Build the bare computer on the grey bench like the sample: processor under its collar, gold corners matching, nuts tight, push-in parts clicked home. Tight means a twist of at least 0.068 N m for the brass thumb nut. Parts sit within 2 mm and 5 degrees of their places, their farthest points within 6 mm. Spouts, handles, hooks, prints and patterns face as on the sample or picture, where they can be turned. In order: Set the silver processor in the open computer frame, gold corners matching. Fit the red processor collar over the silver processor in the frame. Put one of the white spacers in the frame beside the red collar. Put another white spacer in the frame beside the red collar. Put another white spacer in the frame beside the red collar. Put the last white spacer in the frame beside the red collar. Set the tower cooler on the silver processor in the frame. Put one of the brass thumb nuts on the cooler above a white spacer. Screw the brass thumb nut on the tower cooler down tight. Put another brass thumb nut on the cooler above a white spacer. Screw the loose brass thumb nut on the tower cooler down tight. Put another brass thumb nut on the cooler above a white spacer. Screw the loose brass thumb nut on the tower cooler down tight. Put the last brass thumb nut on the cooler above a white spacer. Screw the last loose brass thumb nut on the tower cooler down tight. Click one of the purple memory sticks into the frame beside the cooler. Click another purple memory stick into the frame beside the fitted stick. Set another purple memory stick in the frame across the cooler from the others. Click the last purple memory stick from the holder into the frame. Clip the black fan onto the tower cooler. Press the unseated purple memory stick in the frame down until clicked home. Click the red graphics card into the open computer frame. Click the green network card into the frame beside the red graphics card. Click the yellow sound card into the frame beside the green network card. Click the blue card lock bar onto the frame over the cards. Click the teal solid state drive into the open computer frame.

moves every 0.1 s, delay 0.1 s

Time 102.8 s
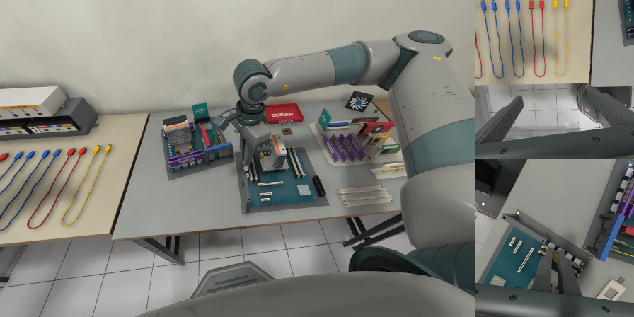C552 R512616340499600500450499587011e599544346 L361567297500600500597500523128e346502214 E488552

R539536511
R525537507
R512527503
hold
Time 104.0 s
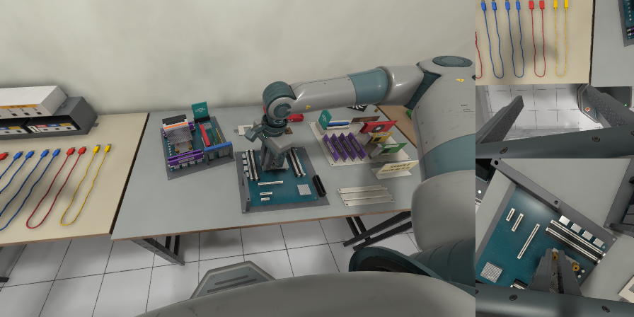C552 R524631344500600500450500587011e609552342 L361566297500600500597500523128e346501214 E488552

R501502499
R501503499
R501504499500504500500
R501503499500523500500
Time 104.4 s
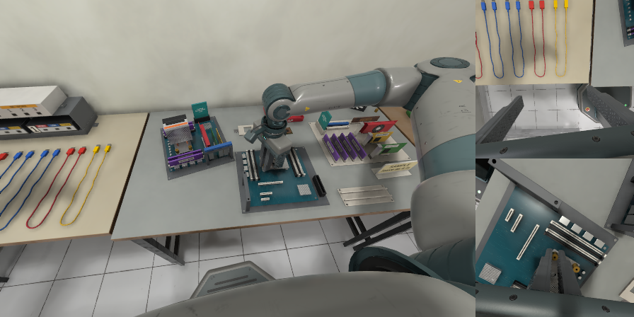C552 R524632344500600500451500587012e609553342 L361566297500600500597500523128e346501214 E488552

R501502499500542500500
R501502499500540500500
R501502499500526500500
hold
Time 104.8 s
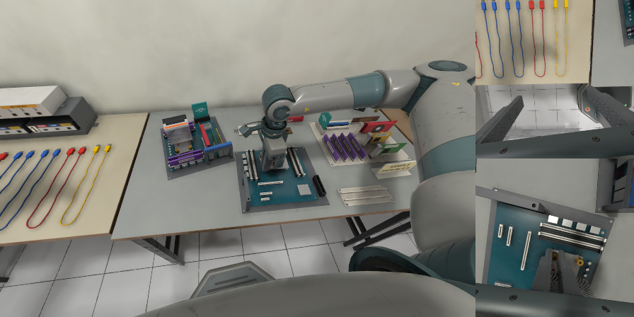C552 R524632344500600500487500599011e609554342 L361566297500600500597500523128e346501214 E488552

hold
hold
hold
R501502499500500500510
R501502499500500500505
